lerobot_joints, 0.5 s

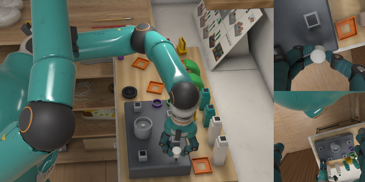R joints 153 37 -58 94 139 -106 18, 216 44 401, 0 0 -100, 0 100 0, 126, tips 0 -75 146, 12 74 147, -12 74 147. L joints 110 43 -69 87 -85 97 61, 516 51 117, 0 1 -100, 99 -13 0, 16, tips 0 17 144, 12 -17 146, -12 -16 146. Torso joints 430. Base. Camera 495 -622 1030, -10 70 -71, 99 14 0
{"right_j1.pos": 153.4, "right_j2.pos": 36.9, "right_j3.pos": -58.2, "right_j4.pos": 94.5, "right_j5.pos": 139.3, "right_j6.pos": -106.2, "right_j7.pos": 17.9, "right_grip.pos": 100, "right_thumb_x.pos": 0.0, "right_thumb_y.pos": -74.9, "right_thumb_z.pos": 145.6, "right_index_x.pos": 11.5, "right_index_y.pos": 73.6, "right_index_z.pos": 146.7, "right_middle_x.pos": -11.5, "right_middle_y.pos": 73.6, "right_middle_z.pos": 146.7, "left_j1.pos": 109.6, "left_j2.pos": 43.1, "left_j3.pos": -68.6, "left_j4.pos": 87.1, "left_j5.pos": -84.5, "left_j6.pos": 97.0, "left_j7.pos": 60.7, "left_grip.pos": 13, "left_thumb_x.pos": 0.0, "left_thumb_y.pos": 16.9, "left_thumb_z.pos": 144.5, "left_index_x.pos": 11.5, "left_index_y.pos": -16.6, "left_index_z.pos": 146.0, "left_middle_x.pos": -11.5, "left_middle_y.pos": -16.3, "left_middle_z.pos": 146.4, "t1.pos": 429.8, "forward.pos": 0.0, "left.pos": 0.0, "turn_left.pos": 0.0}

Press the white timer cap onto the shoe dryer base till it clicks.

{"right_j1.pos": 153.5, "right_j2.pos": 36.8, "right_j3.pos": -58.2, "right_j4.pos": 94.5, "right_j5.pos": 139.3, "right_j6.pos": -106.2, "right_j7.pos": 17.9, "right_grip.pos": 100, "right_thumb_x.pos": 0.0, "right_thumb_y.pos": -74.9, "right_thumb_z.pos": 145.6, "right_index_x.pos": 11.5, "right_index_y.pos": 73.6, "right_index_z.pos": 146.8, "right_middle_x.pos": -11.5, "right_middle_y.pos": 73.6, "right_middle_z.pos": 146.8, "left_j1.pos": 108.5, "left_j2.pos": 42.3, "left_j3.pos": -68.6, "left_j4.pos": 84.6, "left_j5.pos": -83.4, "left_j6.pos": 97.0, "left_j7.pos": 58.9, "left_grip.pos": 1, "left_thumb_x.pos": 0.0, "left_thumb_y.pos": -5.8, "left_thumb_z.pos": 134.4, "left_index_x.pos": 11.5, "left_index_y.pos": 1.4, "left_index_z.pos": 139.0, "left_middle_x.pos": -11.5, "left_middle_y.pos": 3.7, "left_middle_z.pos": 138.4, "t1.pos": 429.7, "forward.pos": 0.0, "left.pos": 0.0, "turn_left.pos": 0.0}
